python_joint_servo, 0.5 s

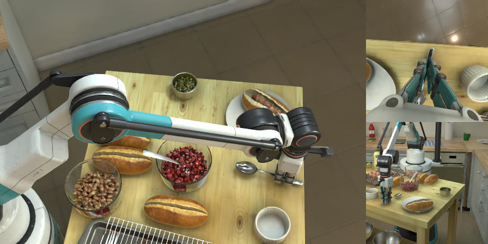R joints 11 51 120 0 90 -154, 775 -148 31, 0 0 -100, -61 -79 0, 10. Torso joints 131. Camera 322 -596 1252, 18 49 -85, 93 -37 -1
arm.servo_j([0.196, 0.891, 2.101, 0.000, 1.568, -2.683])
arm.gripper.move(0.010)
torso.move(0.131)

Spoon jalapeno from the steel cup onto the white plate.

arm.servo_j([0.095, 0.674, 2.078, -0.107, 1.431, -2.492])
arm.gripper.move(0.000)
